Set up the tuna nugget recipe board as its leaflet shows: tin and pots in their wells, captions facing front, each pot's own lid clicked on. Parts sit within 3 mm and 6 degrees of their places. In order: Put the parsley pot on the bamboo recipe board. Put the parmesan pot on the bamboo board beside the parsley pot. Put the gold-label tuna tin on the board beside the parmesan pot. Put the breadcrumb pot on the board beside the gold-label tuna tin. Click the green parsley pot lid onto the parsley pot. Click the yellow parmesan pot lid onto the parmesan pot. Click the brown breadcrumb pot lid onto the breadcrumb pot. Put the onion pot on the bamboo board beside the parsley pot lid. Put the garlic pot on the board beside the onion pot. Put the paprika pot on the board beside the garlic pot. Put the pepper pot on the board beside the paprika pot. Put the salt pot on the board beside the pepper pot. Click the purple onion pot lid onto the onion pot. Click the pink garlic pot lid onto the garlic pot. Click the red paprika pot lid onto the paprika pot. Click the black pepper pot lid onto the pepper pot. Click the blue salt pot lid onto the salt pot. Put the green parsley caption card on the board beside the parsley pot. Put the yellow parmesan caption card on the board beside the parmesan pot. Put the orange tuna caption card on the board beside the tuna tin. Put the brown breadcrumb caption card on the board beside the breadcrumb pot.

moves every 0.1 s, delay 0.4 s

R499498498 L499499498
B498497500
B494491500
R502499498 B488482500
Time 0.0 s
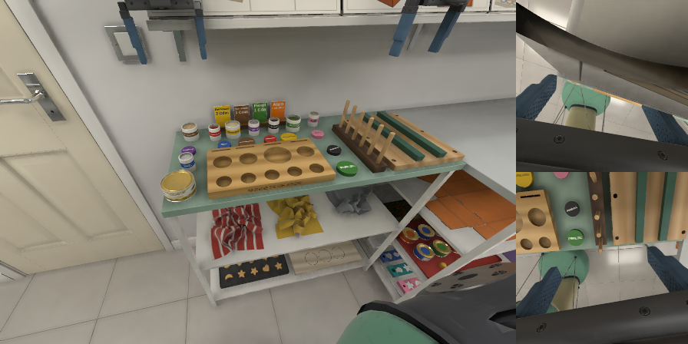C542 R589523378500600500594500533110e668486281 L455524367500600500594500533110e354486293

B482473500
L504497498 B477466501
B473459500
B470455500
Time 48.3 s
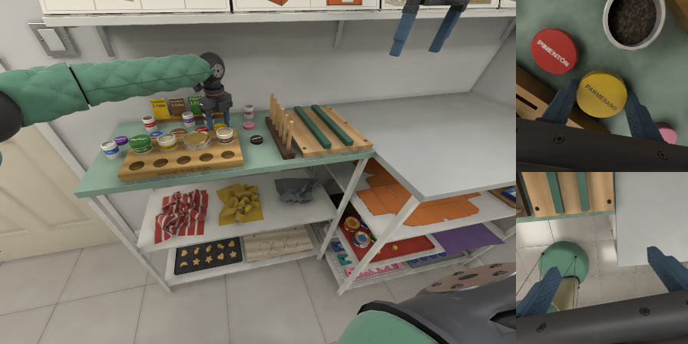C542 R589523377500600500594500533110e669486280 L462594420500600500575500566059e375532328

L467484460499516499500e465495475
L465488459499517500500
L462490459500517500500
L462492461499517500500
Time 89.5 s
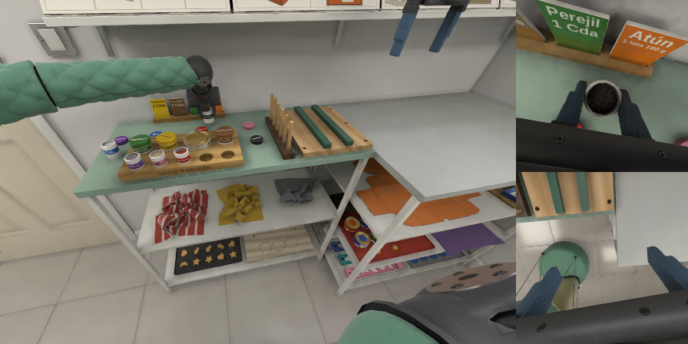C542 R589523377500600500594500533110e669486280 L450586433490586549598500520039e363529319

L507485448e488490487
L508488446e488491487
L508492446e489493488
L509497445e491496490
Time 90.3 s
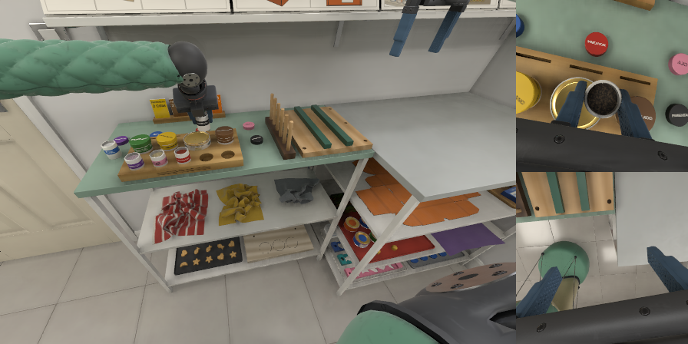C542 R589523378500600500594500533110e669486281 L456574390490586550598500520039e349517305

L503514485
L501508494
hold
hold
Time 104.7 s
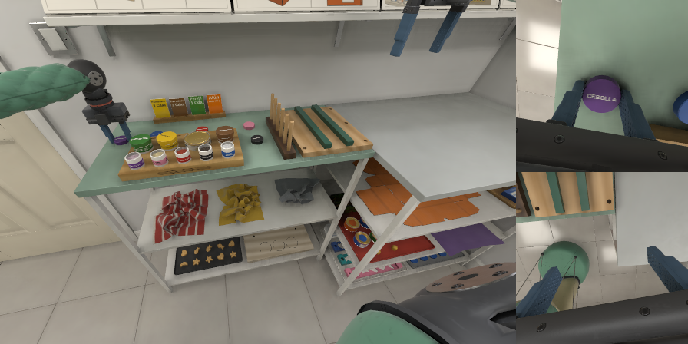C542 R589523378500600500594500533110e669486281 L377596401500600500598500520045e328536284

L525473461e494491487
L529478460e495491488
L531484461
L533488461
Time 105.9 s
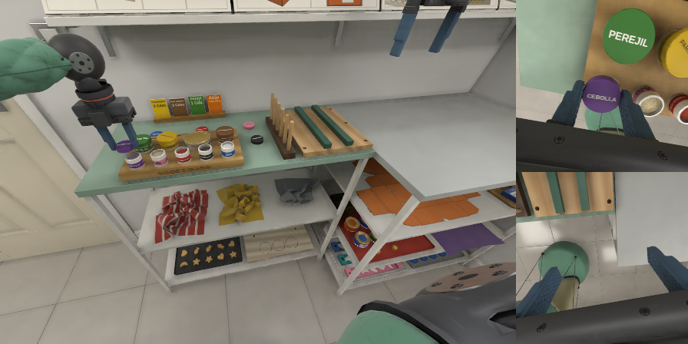C542 R589523378500600500594500533110e669486282 L409578362500600501598500520045e322525271

hold
L499502499
L499505500
L500507500
L500508499
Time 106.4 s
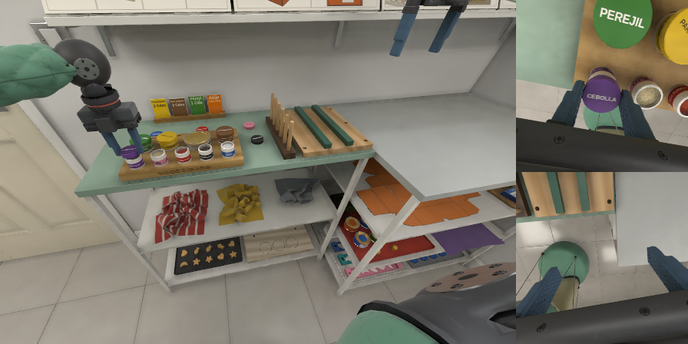C542 R589523378500600500594500533110e669486281 L412579360500600500598500520045e322526271

L499510498
L499512498
L500511499
L499512499
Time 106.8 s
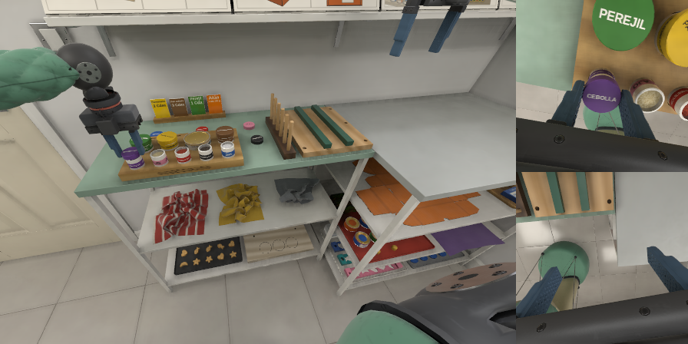C542 R589523378500600500594500533110e669486282 L412582361500600500598500520045e322527272

L499511500499500500500e502503505
L499509500
L499507499500499500500
L499506499
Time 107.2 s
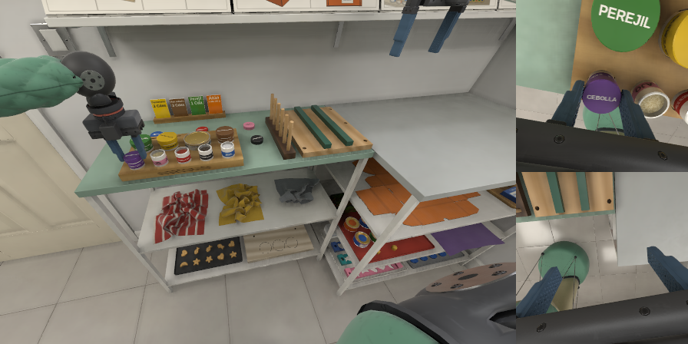C542 R589523378500600500594500533110e669486282 L412584361500600501598500519046e321529272

L499505499
L499502499
L499499499500500500510
L499498499
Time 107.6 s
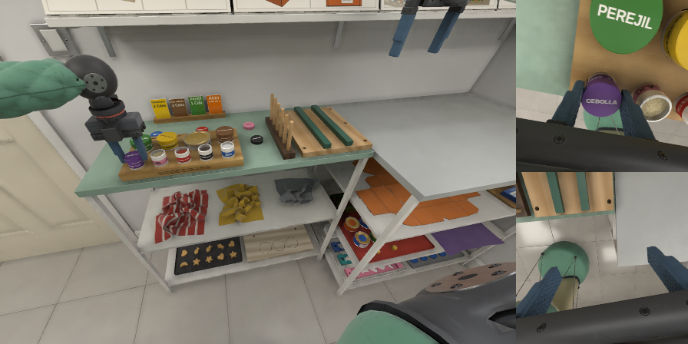C542 R589523378500600500594500533110e669486282 L412585361500600500598500520045e321528272

hold
hold
hold
hold
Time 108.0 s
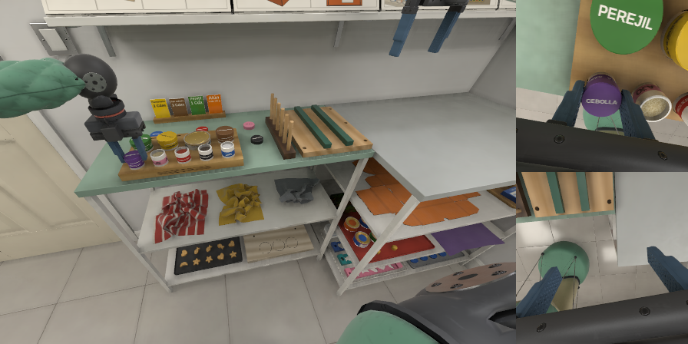C542 R589523378500600500594500533110e669486282 L412585360500600500598500520055e322528272

hold
L499492499
L500484499
L506477501
L513474505
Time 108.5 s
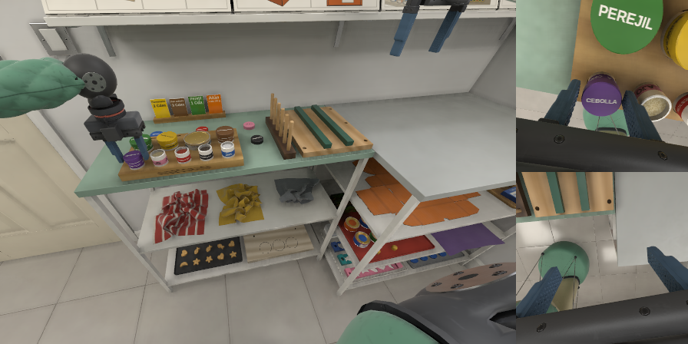C542 R589523378500600500594500533110e669486282 L412585360500600500598500520055e322528272

L524476513e518485526
L535482519e525485536
L540490525e530492543
L541496528e532496544
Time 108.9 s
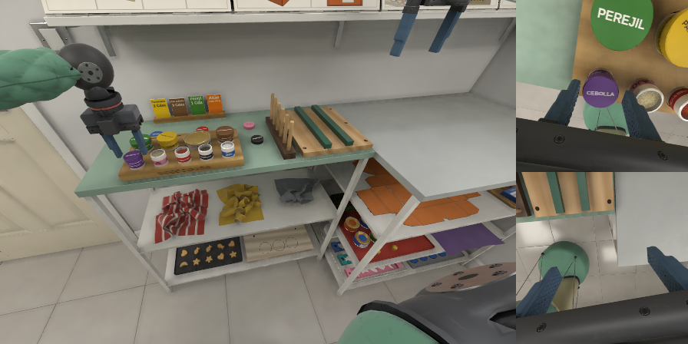C542 R589523378500600500594500533110e669486282 L414578361500600500598500520055e324524274

L540500530e534497543
L538503530501500500505
L538506531
L536508532
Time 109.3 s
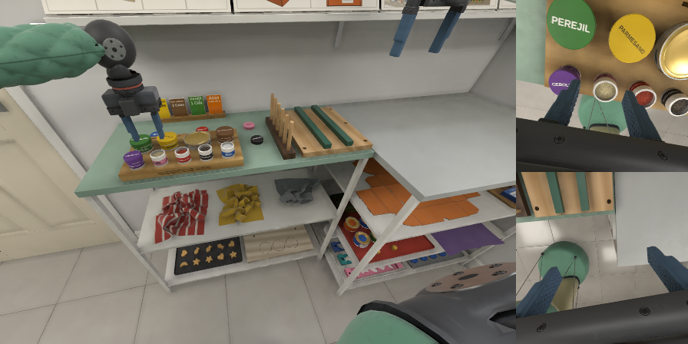C542 R589523378500600500594500533110e669486282 L429572371500600500598500520055e336519291

L536509533e539506538
L537510534e541504536
L535510533
L533511533
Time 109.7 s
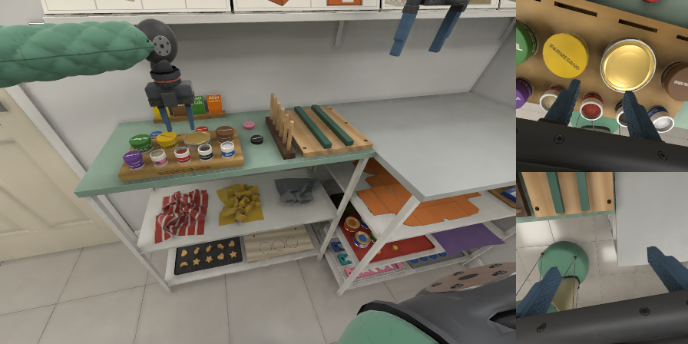C542 R589523378500600500594500533110e669486281 L446574385500600500598500520060e350520307

L533511534
L534512534e546511530
L534513533e547512528
L533512533e548513526
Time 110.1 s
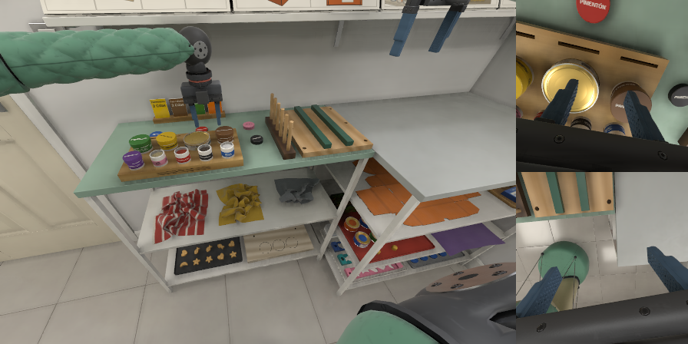C542 R589523378500600500594500533110e668486281 L463579400500600499598500520060e367522321

L530512531e546515523
L528511528e545513520
L520509519e535512515
L512505511
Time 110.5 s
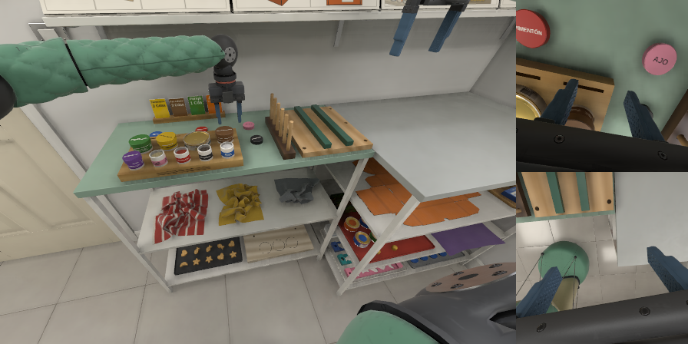C542 R589523378500600500594500533110e668486281 L478585416500600499598500520060e386526332

L504501504
L501499500
hold
hold
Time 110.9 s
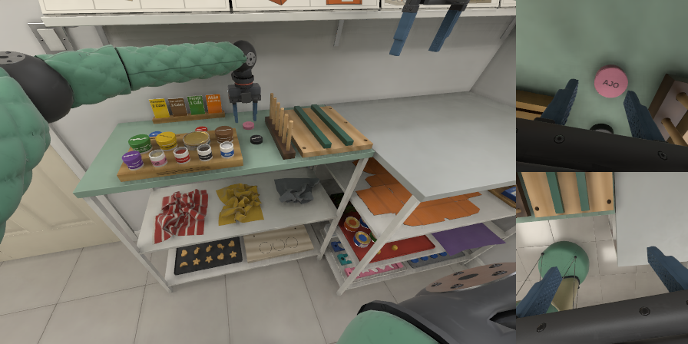C542 R588523377500600500594500533110e668486280 L489590426500600499598500520060e399529337

L500504499
L500510499
L500511499
L499510499
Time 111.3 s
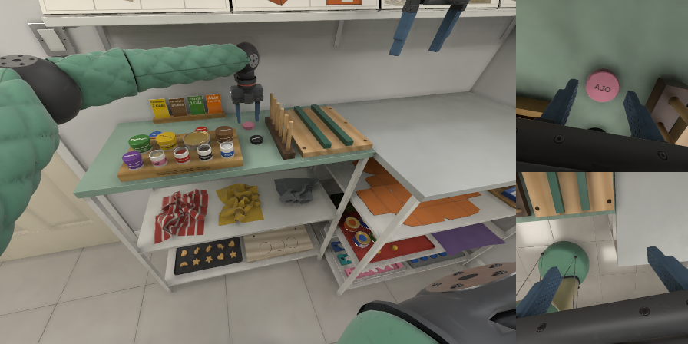C542 R588523377500600500594500533110e668486281 L490591427500600500598500520060e400529338

L499506499
L499502498
L500499498
hold
